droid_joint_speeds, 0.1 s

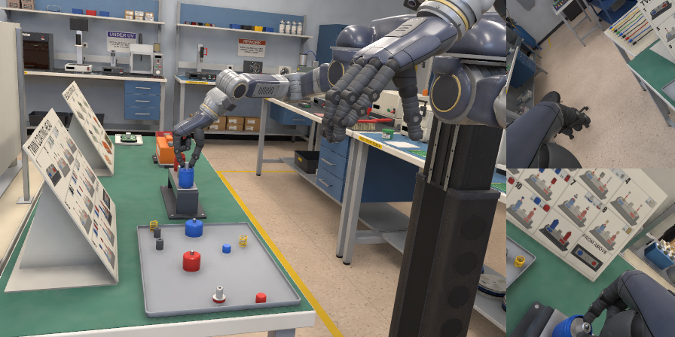R joints 79 77 -93 109 56 -60 36, 478 -318 1001, 0 0 -100, 100 0 0, 3, tips 15 34 124, 16 59 125, 7 45 65, -10 42 58, -22 42 52. L joints 94 88 -46 112 94 -96 18, 361 380 1226, 0 0 -100, -100 0 0, 96, tips 15 12 123, 21 -106 124, 4 -106 125, -13 -107 122, -28 -104 102. Torso joints 644. Base. Camera 664 867 1314, -29 -92 -26, -96 28 8

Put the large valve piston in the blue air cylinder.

[0.00, 0.00, 0.00, 0.00, 0.00, 0.00, 0.00, 0.93, -0.001, -0.027, 0.002, 0.000, 0.014, 0.001, 0.000, 0.000, 0.000, 0.000, 0.000, 0.000, 0.000, 0.000, 0.000, 0.00, 0.00, 0.00, 0.00, 0.00, 0.00, 0.00, 0.00, 0.000, 0.000, 0.000, 0.000, 0.000, 0.000, 0.000, 0.000, 0.000, 0.000, 0.000, 0.000, 0.000, 0.000, 0.000, 0.000, 0.000, 0.000, 0.00]
